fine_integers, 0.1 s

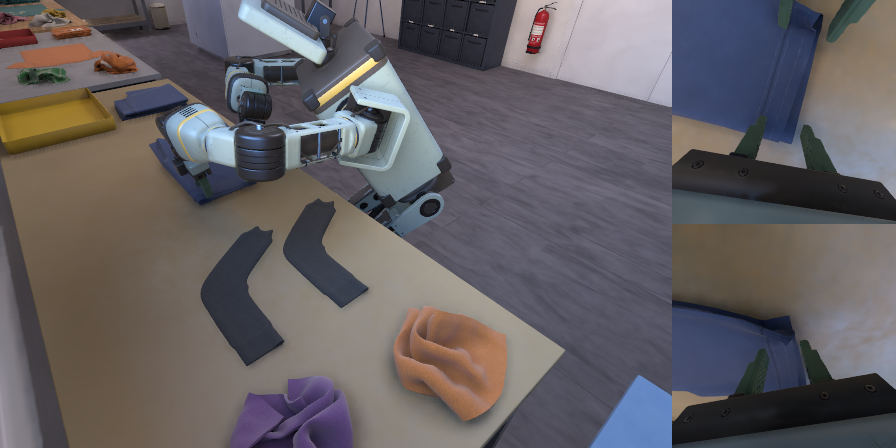R 415 127 46, 29 2 -96, -49 86 -13, 45. L 524 190 45, -9 -19 -98, -50 86 -12, 48. Base. Camera 298 1154 626, -12 -78 -61, -99 15 0
41513,12706,4578,-7515,27464,-808,4456,52438,19043,4492,7699,-28965,2480,4804,0,0,0

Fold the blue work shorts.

41609,12684,3277,-7367,27468,-723,4456,52523,18928,3092,7571,-28993,2470,4804,-4,-16,1
